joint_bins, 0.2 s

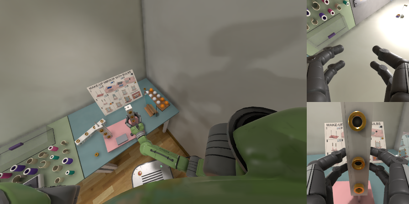R joints -48 -22 18 79 57 44 14, 488 45 970, 97 23 0, 23 -97 0, 36, tips 18 -25 146, 18 27 146, -18 27 146, -18 -26 146. L joints 79 25 59 57 157 118 -24, 270 806 1314, 40 60 -69, -8 78 63, 56, tips 19 36 147, 18 -36 146, -18 -36 147, -18 35 147. Torso joints 827. Base. Camera 101 -17 1663, 55 -16 -82, -27 -96 0

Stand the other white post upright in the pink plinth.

128 146 111 105 102 139 155 43 128 128 128 128 128 128 128 128 128 128 128 128 128 128 128 128 128 128 128 113 128 128 128 128 128 128 128 128 128 128 128 128 128 128 128 128
